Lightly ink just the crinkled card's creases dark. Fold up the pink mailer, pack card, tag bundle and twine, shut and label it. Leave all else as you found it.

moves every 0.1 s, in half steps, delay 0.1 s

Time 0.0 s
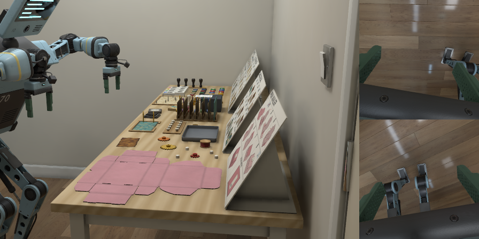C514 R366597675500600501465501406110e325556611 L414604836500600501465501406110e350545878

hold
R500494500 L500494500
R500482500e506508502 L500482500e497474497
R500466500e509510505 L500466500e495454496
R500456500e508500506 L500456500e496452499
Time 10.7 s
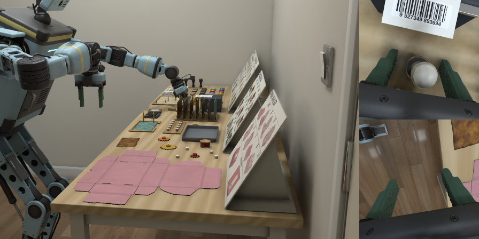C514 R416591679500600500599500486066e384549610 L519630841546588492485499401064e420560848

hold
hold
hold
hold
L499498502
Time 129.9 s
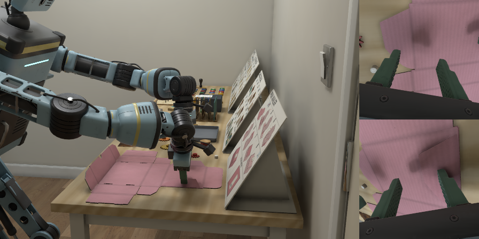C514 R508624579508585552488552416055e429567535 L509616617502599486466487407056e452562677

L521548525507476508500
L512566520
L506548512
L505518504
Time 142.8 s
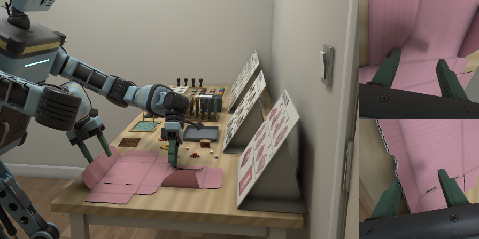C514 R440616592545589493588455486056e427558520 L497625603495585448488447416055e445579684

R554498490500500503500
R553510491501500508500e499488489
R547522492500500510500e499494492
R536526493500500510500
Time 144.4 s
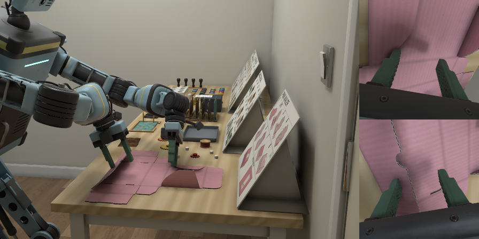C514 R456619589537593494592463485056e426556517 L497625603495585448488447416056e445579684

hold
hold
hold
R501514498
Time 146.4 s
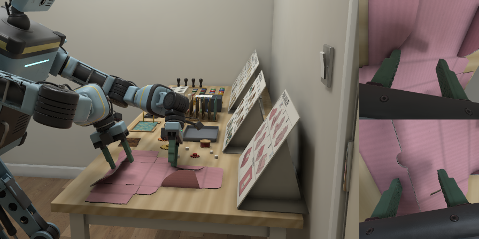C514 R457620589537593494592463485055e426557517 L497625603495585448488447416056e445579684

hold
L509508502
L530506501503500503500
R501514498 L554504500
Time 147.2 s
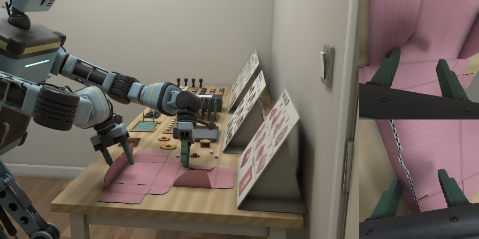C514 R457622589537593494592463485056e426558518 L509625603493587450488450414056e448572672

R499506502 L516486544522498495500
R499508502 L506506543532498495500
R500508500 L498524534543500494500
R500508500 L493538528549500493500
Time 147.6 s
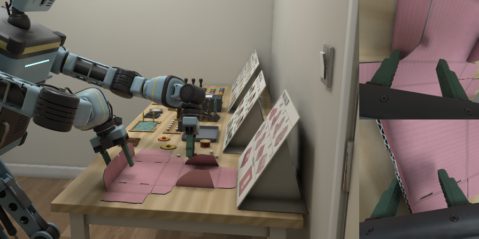C514 R457624589537593494591462485056e426559518 L512622612496593464488464407056e450567673

L490544525547500492500
R500504500 L491540524538500494460e497494469
L494522513521500496460
L499504504506500499460
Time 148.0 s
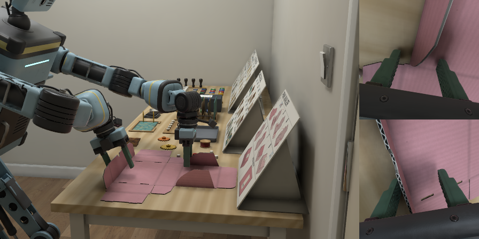C514 R457625589537593494591462485056e426559518 L510631617500600497487497401055e450566665

L499502502502500501460
L500502500500500500500
L498502499
hold
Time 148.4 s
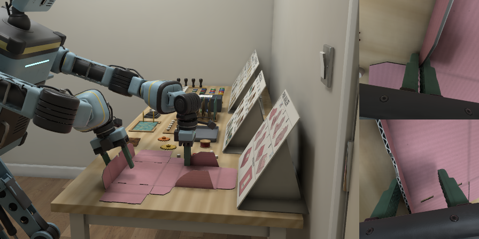C514 R457625589537593494591462485056e426559518 L510631618501600500487500401003e450565664

hold
hold
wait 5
R483490502500500497500
R468482505499500494500
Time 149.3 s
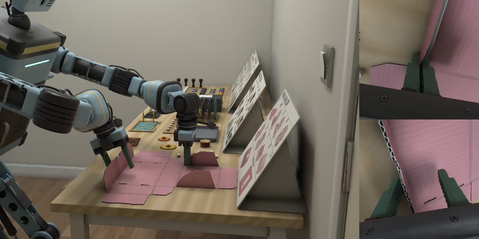C514 R456625589537593494591462485056e426559518 L510631618501600500487500401003e450565665

R461478507499500494500
R461478507499498494500 L497502500
R464478507498498493500 L486502502
R464480507498500493500e507492511 L472502503
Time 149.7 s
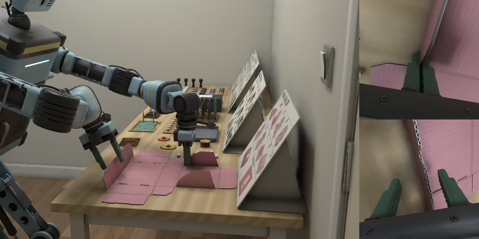C514 R448620590542591494590458487056e426559518 L509631618501600500487500401003e450565665

R461480507499500494500 L465502505
R464480507499500494500 L462502506
R478488502 L462502506
L466502504
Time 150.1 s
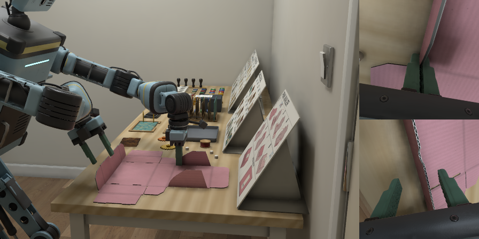C514 R440616591546588493587453487056e427558520 L501631619501600500487500401002e450569676

L480502502
hold
hold
L500502500
L500502500500500500540
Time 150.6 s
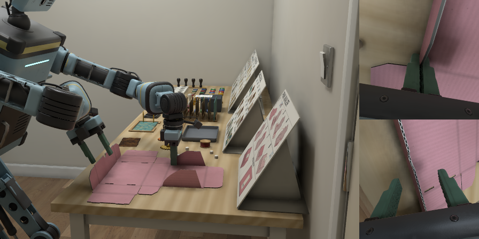C514 R440616591546588493588453487056e427558520 L498631619501600500487500401002e449570678

L500500500500500500540
L500498500500500500540
L501498498500500500527
L506498499
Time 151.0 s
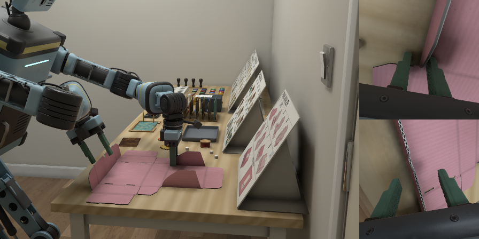C514 R440616591546589493588453487056e427558520 L498631619500600500487500401032e449570678

L517498498
L531498497
L539500496
L539502496500500500486
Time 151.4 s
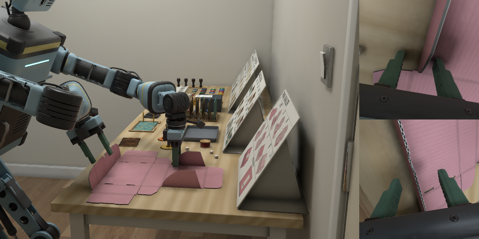C514 R440616591546588493588453487056e427558520 L503630619500600500487500401044e450568672

L535502495
L528502497
L516502500
L506502499
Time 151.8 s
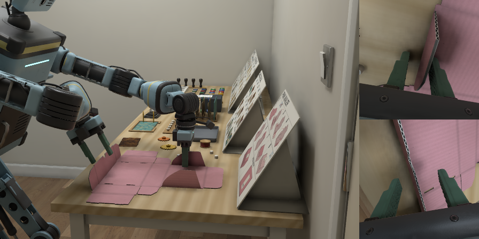C514 R440616591546588493588453487056e427558520 L509631618500600500487500401030e450566666

hold
L500502500501500498470
hold
L500502500500500500500
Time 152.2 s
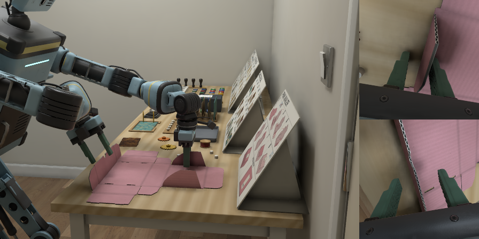C514 R440616591546588493588453487056e427558520 L510631618501600500487500401023e450566665

hold
hold
hold
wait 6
R522496498
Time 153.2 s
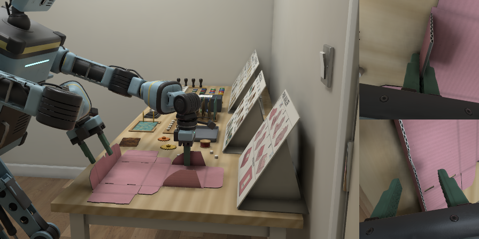C514 R440616591546589493588453487056e427558520 L510631618500600500487500401003e450566665

R543492494
R550496492
R550504492502498504500
R547512492501498508500
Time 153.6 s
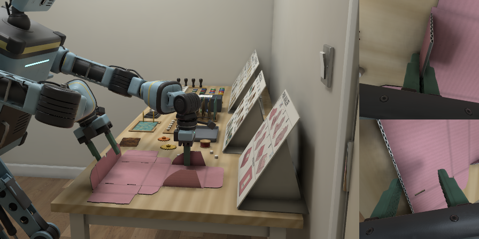C514 R448615590545589493588454487056e426556518 L510631618500600500487500401003e450566665

R540520491501500508500
R532524495501500508500 L500502500
R524524496501500508500
R513516497501500506500
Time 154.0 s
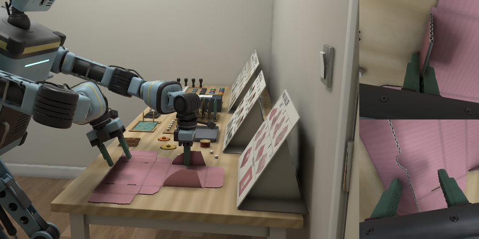C514 R456618589540592495591460487056e426556517 L510631618500600500488500401003e450566665

hold
R504508498
hold
hold
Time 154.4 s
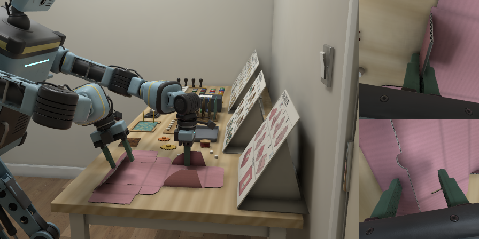C514 R457619589537593495592463487056e426557517 L510631618500600500487500401003e450566665

hold
hold
hold
hold
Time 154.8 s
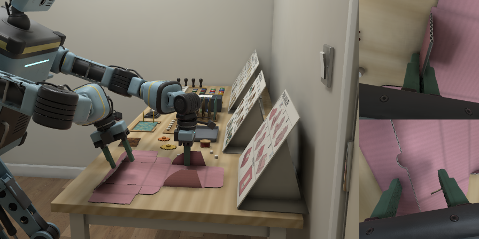C514 R457619589537593495592463487056e426557517 L510631618500600500487500401003e450566665

R503512500
R501514498
hold
hold
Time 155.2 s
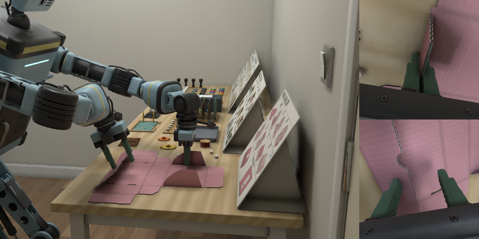C514 R457620589537593495592463487055e426557517 L510631618501600500487500401003e450566665

R501512498
hold
hold
R501512498
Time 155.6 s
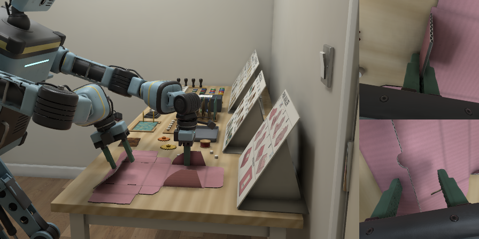C514 R457620589537593495592463487055e426557517 L510631618500600500487500401003e450566665

hold
hold
R501512498
hold
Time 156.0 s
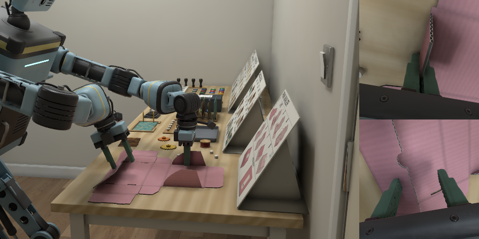C514 R457620589537593495592463487055e426557517 L510631618500600500487500401003e450566665

hold
hold
hold
R500512500
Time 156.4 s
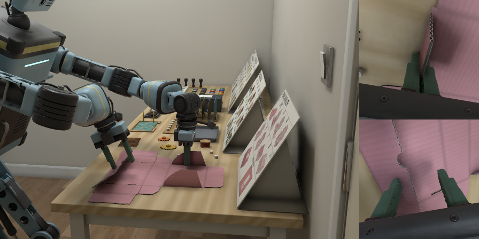C514 R457620589537593495592463487055e426557517 L510631618500600500487500401003e450566665

hold
hold
hold
R500512500
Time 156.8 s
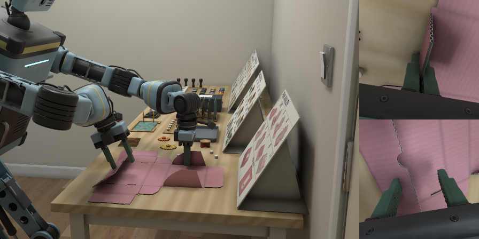C514 R457620589537593495592463487055e426557517 L510631618501600500487500401003e450566665

hold
hold
R498512499
hold
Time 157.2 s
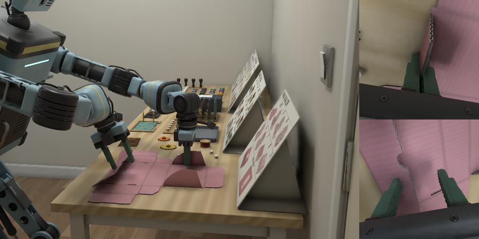C514 R457620589537593495592463487055e426557517 L510631618501600500487500401003e450566665

L500498500500500497500
R501512498 L500486500498500486500
L499470502496500473500
L497462503495500468500
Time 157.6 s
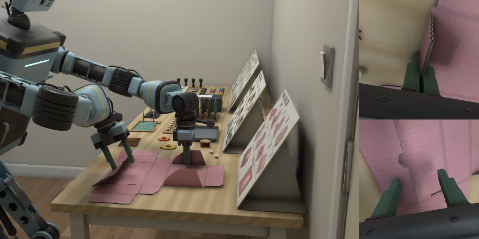C514 R457620589537593495592463487055e426557517 L510629618508600499488500401003e450567673

L492456504495500465500e503494577
R500514497 L483448502494500459500
L473444504494500459500
L463446504494502459500
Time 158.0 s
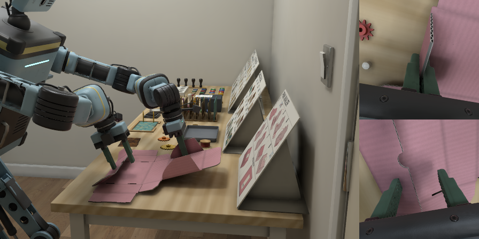C514 R457620589537593495592463487055e426558517 L508620618534594496489500401003e450566686

R503514497 L452450502495502465500
L442458502496502473500
R503512497 L435468501498502478500
L432478502498504478500e490506525
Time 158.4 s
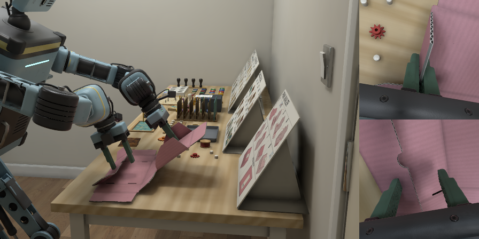C514 R457620589537593496592463487056e426558517 L499609620561579493490500401003e448567698

L431488503497504475500e489512520
L429498502498504478500e487520513
R503512497 L438518501e489522504
L449534500502504510500e492518501
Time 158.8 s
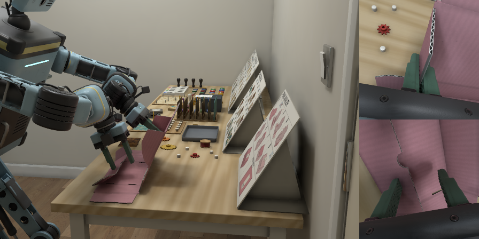C514 R457621589536593495592463487056e426558517 L486604622577563491489499401003e445570703

L464538497503502515500
L483534496503502515500
R504514498 L511524493504504521500
L537512489503504531500
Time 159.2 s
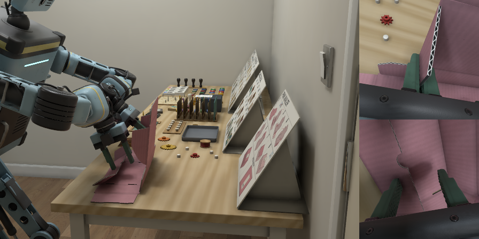C514 R457621589537593495592463487055e426558517 L480606622577563492490500401003e444572703

R503512500 L550508486505502532500
L554504484504502527500
L553504491504500521500e513478480
L552504496501500518500
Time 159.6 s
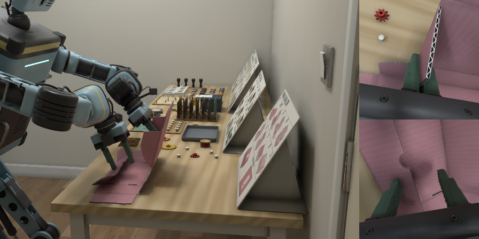C514 R457621589537593495592463487055e426558517 L488608620561579493488500401003e447568700

R498510499 L535502498501500511500
R500508500 L514500498
R500508500
R500510500
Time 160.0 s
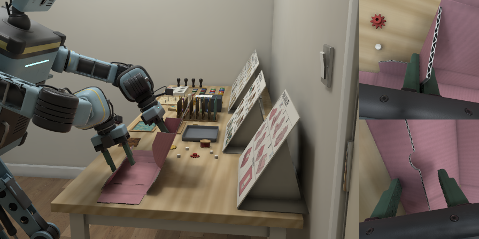C514 R457622589537593495592463487056e426559517 L496608620553585494488500401003e449565697

R500510500
R501510498
R503510500
R503510500
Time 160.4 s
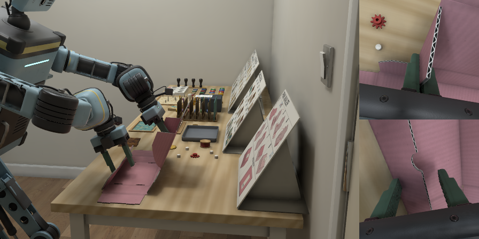C514 R457624589537593495592463487056e425559517 L496608620553584493488500401003e449565697

R503510500
L498502499
hold
hold
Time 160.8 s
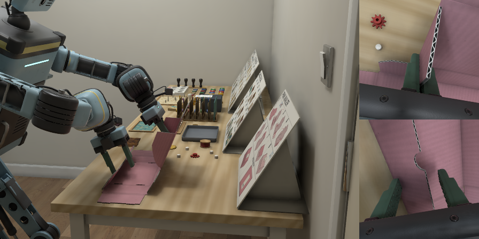C514 R457624589537593495592463487056e425560517 L495608620553584494488500401003e449565697

R504512498506498515500
R505516497515496533500
R507516495520496536500
R507514495520498536500
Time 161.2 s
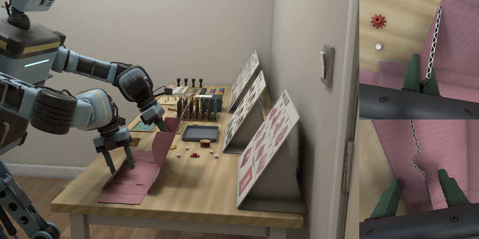C514 R457625589525597501596475487057e424560516 L495608620554584494488500401003e449565697

R507514495518498535500
R505514497516500531500
R504514498516502531500
R504514498517500527527
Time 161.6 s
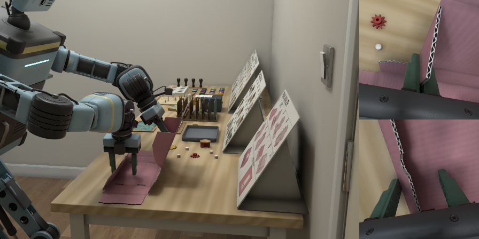C514 R458627589495599516599507486057e423563514 L495608620554584493488500401003e449565697

R501512498512500507500
R496514499506500489500e489502481
R493520499504500483500 L500506497
R494520501504500483500
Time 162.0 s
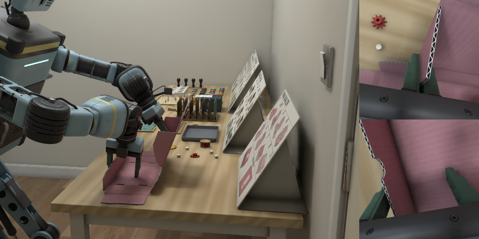C514 R456627589491597524598513487082e421564512 L495607620554584494489500401003e448565697

R492520501504500485500
R489518501504500488500
R489516501502500494500
hold
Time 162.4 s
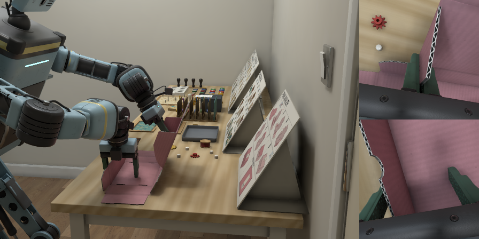C514 R456629589505596526599498487085e418565507 L496608620554584494489500401003e449566697

hold
L500500500500500500500
hold
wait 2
L500500500500500500538
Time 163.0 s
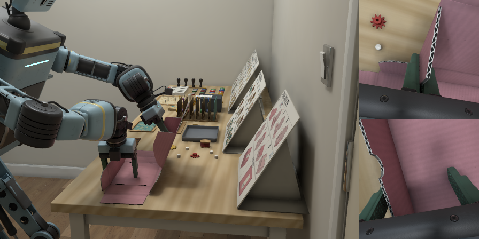C514 R456629589506596527599498486083e418565507 L496608620554584493488500401003e449566697

hold
hold
L503500500
hold
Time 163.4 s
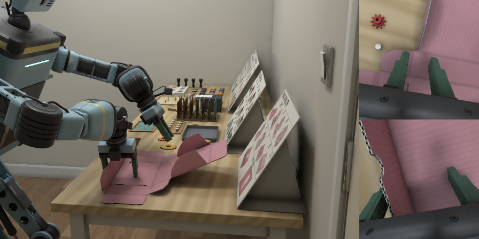C514 R456629589506596527599498486083e418565507 L495608620554584493488500401038e449566697

hold
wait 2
L497498500
L478472502502500501500
L457438506502502501526
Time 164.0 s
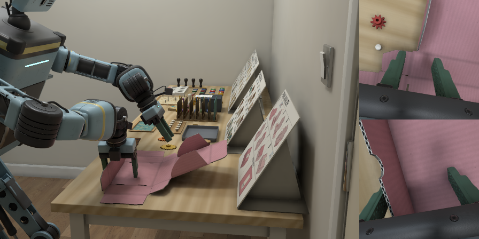C514 R456629589506596527599498486083e418565507 L495607620553584494488500401041e449565698

L463442511500518503500
L485470519499540507500
L504498527500558510500e479482571
L515514530498568512500e475486572
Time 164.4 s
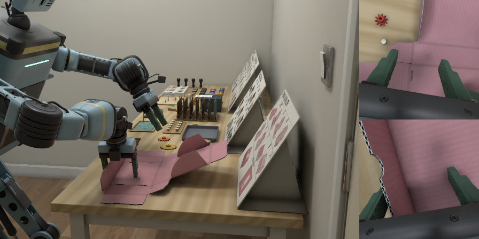C514 R456629589506596527599498486083e418565507 L489597622550586486474499403067e448561704

L518522532498572512500e475492560
L518524532498572512500e479490545
L516522528498570509500e487488528
L514528524497570507500
